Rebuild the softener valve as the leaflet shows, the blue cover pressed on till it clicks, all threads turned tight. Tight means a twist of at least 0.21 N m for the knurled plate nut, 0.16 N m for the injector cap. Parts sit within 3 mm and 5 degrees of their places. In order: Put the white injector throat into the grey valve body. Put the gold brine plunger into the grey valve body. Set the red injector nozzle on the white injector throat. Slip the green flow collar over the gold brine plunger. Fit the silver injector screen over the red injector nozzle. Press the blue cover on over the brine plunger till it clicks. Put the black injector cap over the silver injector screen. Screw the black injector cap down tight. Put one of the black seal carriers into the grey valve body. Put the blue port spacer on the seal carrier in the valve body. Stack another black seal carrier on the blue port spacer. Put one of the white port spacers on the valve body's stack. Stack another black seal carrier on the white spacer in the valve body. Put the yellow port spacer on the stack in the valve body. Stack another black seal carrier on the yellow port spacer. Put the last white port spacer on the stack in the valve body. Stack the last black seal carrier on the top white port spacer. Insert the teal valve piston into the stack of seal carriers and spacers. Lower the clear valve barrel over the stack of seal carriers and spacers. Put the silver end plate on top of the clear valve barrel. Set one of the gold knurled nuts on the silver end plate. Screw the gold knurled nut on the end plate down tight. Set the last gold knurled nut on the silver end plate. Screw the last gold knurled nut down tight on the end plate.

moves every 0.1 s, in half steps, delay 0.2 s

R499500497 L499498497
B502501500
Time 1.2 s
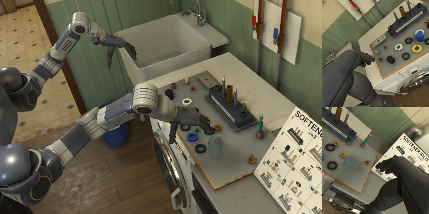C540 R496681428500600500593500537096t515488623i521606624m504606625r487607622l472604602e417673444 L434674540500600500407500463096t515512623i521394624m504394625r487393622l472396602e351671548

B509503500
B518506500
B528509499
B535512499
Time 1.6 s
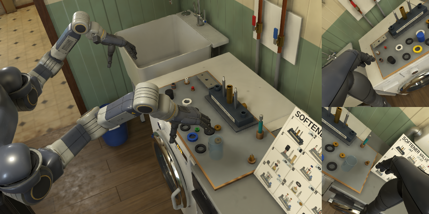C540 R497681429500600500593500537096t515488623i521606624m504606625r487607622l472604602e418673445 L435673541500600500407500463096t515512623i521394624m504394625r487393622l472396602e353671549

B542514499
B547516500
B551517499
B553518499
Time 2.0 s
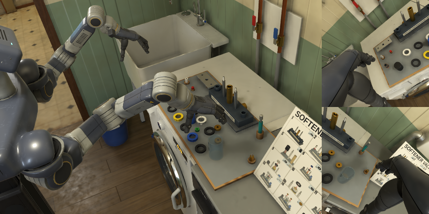C540 R511682440500600500593500537096t515488623i521606624m504606625r487607622l472604602e430674454 L449674553500600500407500463096t515512623i521394624m504394625r487393622l472396602e365671559

R497498496 L497498496 B553518499
B552517499
B550516499
B546516500
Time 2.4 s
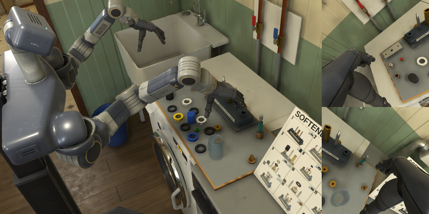C540 R530682456500600500593500537096t515488623i521606624m504606625r487607622l472604602e448673470 L468674568500600500407500463096t515512623i521394624m504394625r487393622l472396602e383671575

B541514500
B534511499
B526508499
B517506500
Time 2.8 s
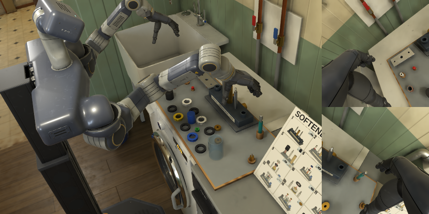C540 R545682469500600499593500536096t515488623i521606624m504606625r487607622l472604602e465673483 L484674581500600500407500463096t515512623i521394624m504394625r487393622l472396602e400671589

B508503500
hold
hold
hold
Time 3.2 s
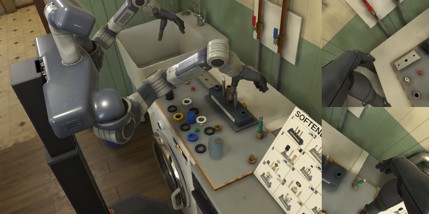C540 R550682473500600500593500536096t515488623i521606624m504606625r487607622l472604602e472673489 L489674585500600500407500464096t515512623i521394624m504394625r487393622l472396602e406671594

hold
hold
hold
hold
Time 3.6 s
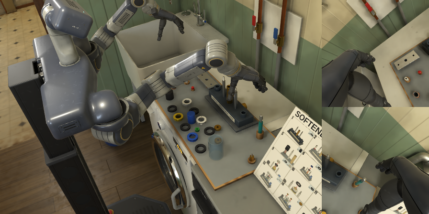C540 R550681472500600500593500536096t515488623i521606624m504606625r487607622l472604602e471673489 L489674585500600500407500464096t515512623i521394624m504394625r487393622l472396602e406671594

hold
L497498496
Lr500504501
Li501500500m501500500r500524499l501512505
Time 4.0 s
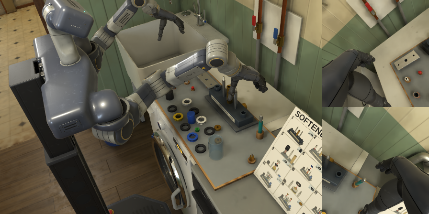C540 R550681472500600500593500536096t515488623i521606624m504606625r487607622l472604602e472673489 L489674585500600500407500464096t515512623i521394624m504394625r487393622l472396602e406671594

Li502500500m502500500r501558481l504543504
Li502500500r502560455l507563481
Lr503539449l506551456
Ll503523456
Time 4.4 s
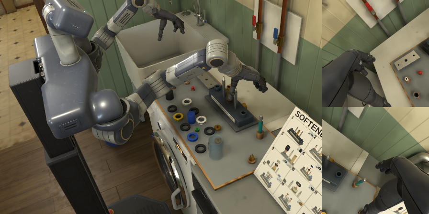C540 R550682472500600500593500536096t515488623i521606624m504606625r487607622l472604602e472673489 L489674585500600500407500464096t515512623i522395624m505394625r488437614l474424609e406671594

Li501500500r501501488l500502475
Lr500500497l500499494
R499500497 Lr500499496l500499497
Rr500497501
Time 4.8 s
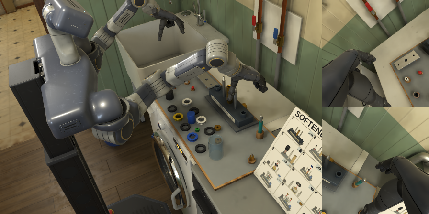C540 R550681472500600500593500536096t515488623i521606624m504606625r487607622l472604602e472673489 L489674585500600500407500464096t515512623i524395624m506394625r490461570l478462562e406671594

Ri501500500m501500500r500476499l501488505 Lr500500498
Ri502500500m502500500r501442481l505457504
Rr502440455l507437481
Ri502500500r502461450l505449456
